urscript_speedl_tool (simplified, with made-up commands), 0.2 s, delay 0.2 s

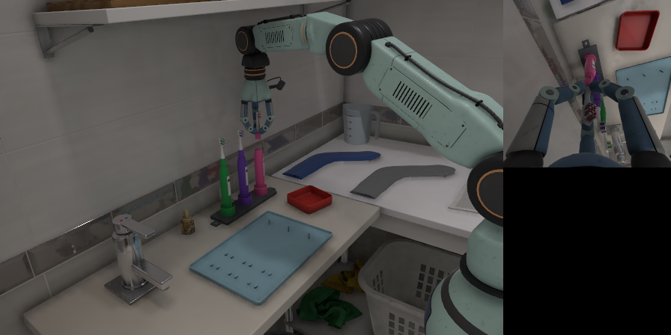R -5 355 1107, -2 100 3, 7 3 -100, 7, tips 0 -11 146, 11 6 145, -8 6 144. Base. Camera 573, -2 39 92, 100 6 0

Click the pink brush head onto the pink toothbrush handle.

speedl(in_tool([-0.004, 0.011, 0.018, 0.00, 0.05, 0.23]), a=5)
rq_move(255)
set_thumb([0.000, 0.000, 0.000])
set_index([0.000, 0.000, 0.000])
set_middle([0.000, 0.000, 0.000])
set_base([0.000, 0.000, 0.00])
